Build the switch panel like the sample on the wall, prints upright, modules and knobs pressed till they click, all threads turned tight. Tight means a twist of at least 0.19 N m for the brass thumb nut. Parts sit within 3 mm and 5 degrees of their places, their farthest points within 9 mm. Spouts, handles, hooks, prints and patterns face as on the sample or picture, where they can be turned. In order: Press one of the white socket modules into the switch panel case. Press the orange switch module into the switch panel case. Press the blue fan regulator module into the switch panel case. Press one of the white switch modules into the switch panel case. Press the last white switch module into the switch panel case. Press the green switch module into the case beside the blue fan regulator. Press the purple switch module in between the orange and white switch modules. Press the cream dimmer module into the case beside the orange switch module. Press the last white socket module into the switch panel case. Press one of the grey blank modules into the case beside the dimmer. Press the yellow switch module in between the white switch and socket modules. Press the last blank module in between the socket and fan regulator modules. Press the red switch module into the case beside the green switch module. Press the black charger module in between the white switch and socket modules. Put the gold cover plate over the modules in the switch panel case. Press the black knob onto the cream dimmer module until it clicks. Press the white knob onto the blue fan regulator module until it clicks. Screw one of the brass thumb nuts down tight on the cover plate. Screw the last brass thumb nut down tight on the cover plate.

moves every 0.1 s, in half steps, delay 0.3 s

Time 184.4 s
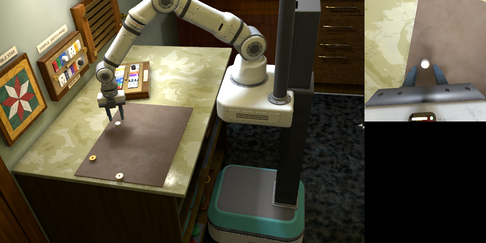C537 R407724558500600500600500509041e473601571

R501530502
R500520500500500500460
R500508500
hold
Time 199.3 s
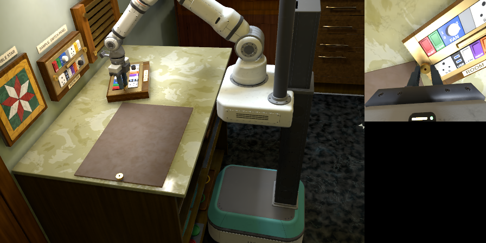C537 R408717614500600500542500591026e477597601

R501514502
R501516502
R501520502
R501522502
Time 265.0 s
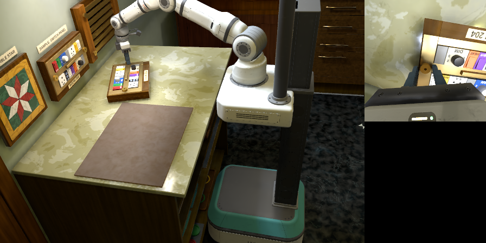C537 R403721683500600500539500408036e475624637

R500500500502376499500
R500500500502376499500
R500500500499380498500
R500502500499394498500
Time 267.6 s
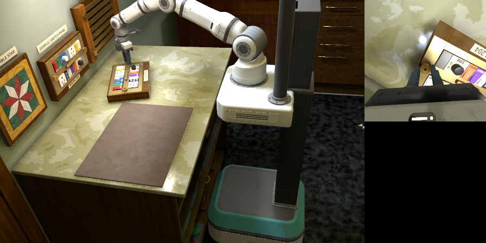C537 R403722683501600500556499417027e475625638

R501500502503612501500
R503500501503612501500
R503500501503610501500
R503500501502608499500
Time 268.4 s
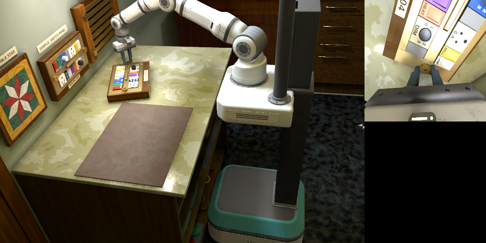C537 R403722683500600500412500452027e475624638

R500500500500568500500
R500500500500568500500
R500500500500568500500
R500500500500568500500
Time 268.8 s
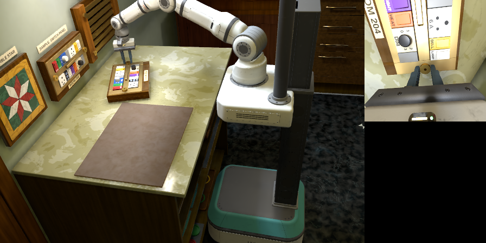C537 R403722683500600500400500495027e475624637

R500500500501568502500
R500500500501568502500
R500500500501568502500
R500500500501566502500
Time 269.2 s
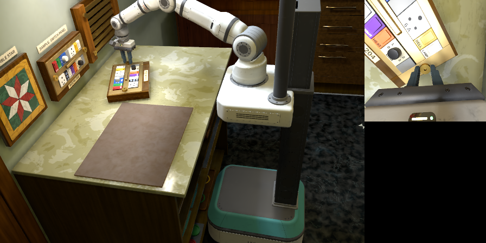C537 R403722683500600500409500542027e475625637

R500500500500476500500
hold
hold
hold
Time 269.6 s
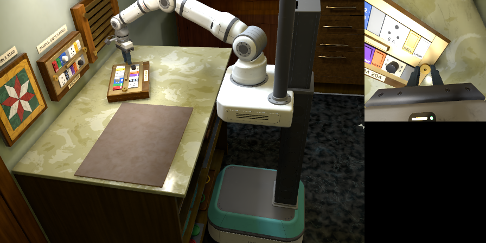C537 R403722683500600500438500578027e475625637

hold
R500500500501506502500
R500500500501512502500
hold
R500500500501510502500
hold
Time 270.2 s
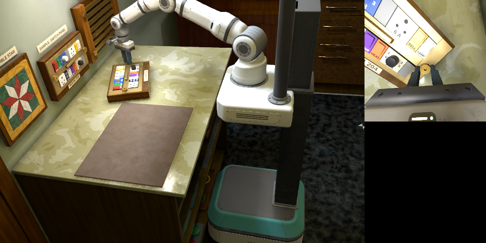C537 R403722683500600500423500564026e475625638

hold
R500500500500506500510
hold
hold
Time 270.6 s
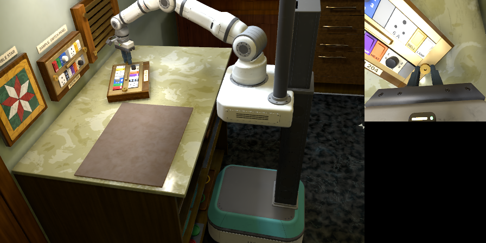C537 R403722683500600500425500566026e475625637

R500498500
hold
R500494500
R500490500
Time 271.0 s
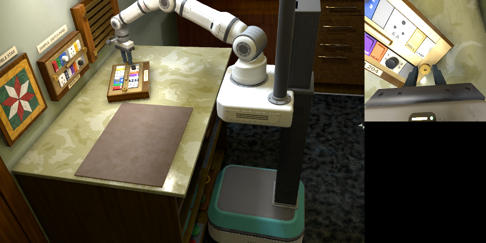C537 R403722683500600500426500567036e475625638

R500478500
R502464499500500500540
R505448497500500500540
R512438493500500500540
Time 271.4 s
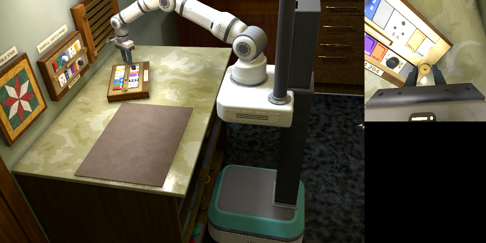C537 R403721683500600500427500568036e475624637

R527432483500500500535
R545430470
R568430454
R588432444
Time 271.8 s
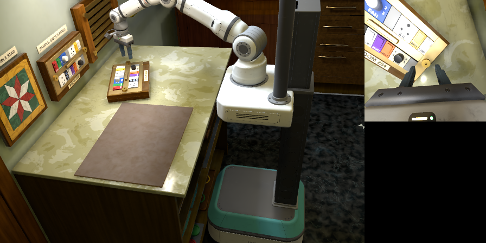C537 R404711683500600500427500568054e477618636

R603440435
R609452429
R609468429
R602480433
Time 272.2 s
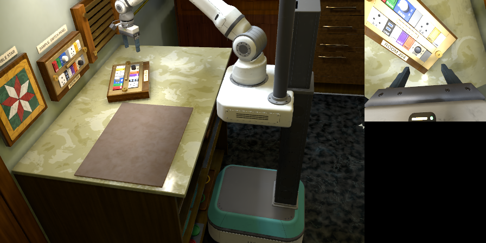C537 R414699676500600500427500568080e488597629

R588492444
R568498457
R544500473
R523500484
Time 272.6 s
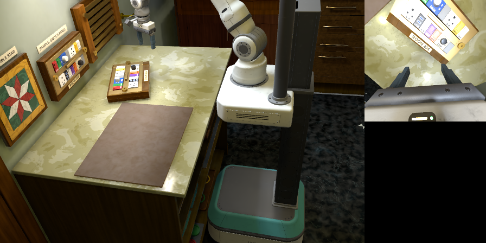C537 R439690660499600501427499568080e504579618

hold
R502500499
R500500500
hold
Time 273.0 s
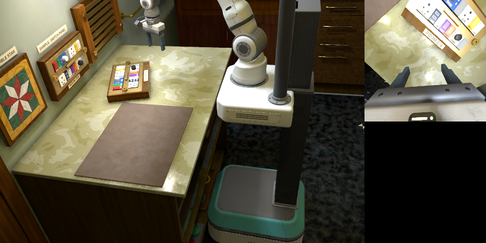C537 R449689654500600500427500568080e511573613

hold
hold
hold
hold
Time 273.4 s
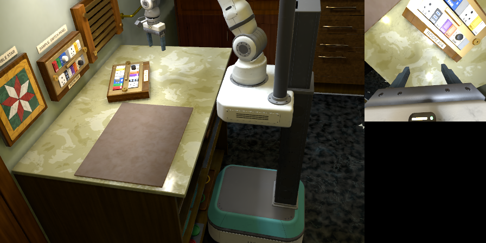C537 R450689654500600500427500568080e511573613

hold
hold
hold
hold
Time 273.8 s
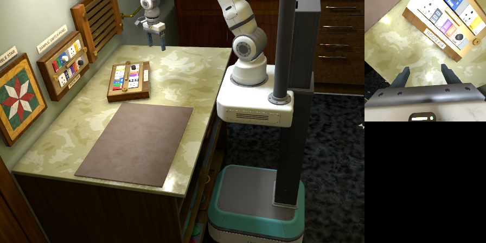C537 R449689654500600500427500568080e511573613

done
